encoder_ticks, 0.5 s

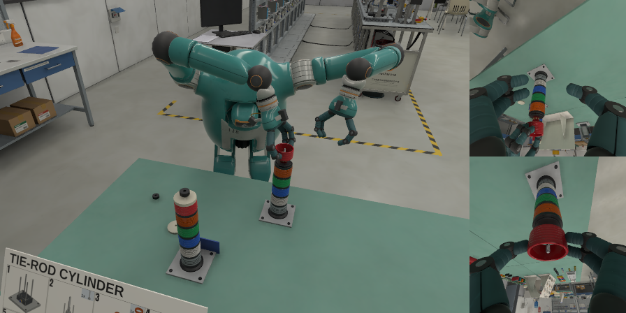R joints 144 39 -101 89 -61 53 104, 517 109 248, 20 36 -91, -87 50 0, 49, tips 0 -34 133, 12 31 132, -12 32 133. L joints 149 107 -111 128 -68 72 86, 415 277 236, 22 -26 -94, 76 64 0, 55, tips 0 36 134, 12 -36 135, -12 -35 135. Torso joints 408. Base. Camera 1316 -42 746, -84 0 -54, 0 100 1
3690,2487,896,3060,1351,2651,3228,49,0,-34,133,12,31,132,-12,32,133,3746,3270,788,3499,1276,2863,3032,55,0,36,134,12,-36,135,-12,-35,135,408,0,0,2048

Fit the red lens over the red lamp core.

3686,2486,881,3080,1325,2621,3247,34,0,-28,132,12,28,131,-12,27,131,3746,3271,788,3500,1276,2863,3032,55,0,37,134,12,-35,136,-12,-35,135,408,0,0,2048
